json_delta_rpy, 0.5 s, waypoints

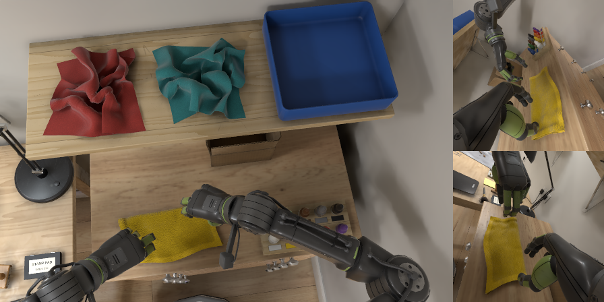R 437 -134 99, 0 6 -100, 59 81 5, 42, tips 15 18 124, 24 75 125, 6 75 126, -10 41 66, -21 39 60. L 395 34 107, 28 -1 -96, -28 96 -9, 42, tips 15 -18 124, 24 -75 125, 6 -75 125, -10 -40 66, -21 -39 60. Base. Camera 277 -144 1044, 31 -8 -95, -22 -98 1

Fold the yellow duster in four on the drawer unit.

{"right": {"position": {"x": 39.7, "y": 62.6, "z": -24.4}, "rotation": {"roll": 0.2, "pitch": 4.7, "yaw": 30.3}, "thumb": {"thumb_x": 0.1, "thumb_y": -0.3, "thumb_z": 0.0}, "index": {"index_x": 0.0, "index_y": 0.1, "index_z": 0.0}, "middle": {"middle_x": 0.0, "middle_y": 0.1, "middle_z": 0.0}, "ring": {"ring_x": 0.0, "ring_y": 0.1, "ring_z": -0.2}, "little": {"little_x": -0.2, "little_y": 0.4, "little_z": -0.4}}, "left": {"position": {"x": 1.5, "y": -70.4, "z": -36.9}, "rotation": {"roll": 3.2, "pitch": 4.0, "yaw": -12.0}, "thumb": {"thumb_x": 0.1, "thumb_y": 0.3, "thumb_z": 0.0}, "index": {"index_x": 0.0, "index_y": -0.1, "index_z": 0.0}, "middle": {"middle_x": 0.0, "middle_y": -0.1, "middle_z": 0.0}, "ring": {"ring_x": 0.0, "ring_y": 0.0, "ring_z": 0.3}, "little": {"little_x": 0.2, "little_y": 0.0, "little_z": 0.0}}}
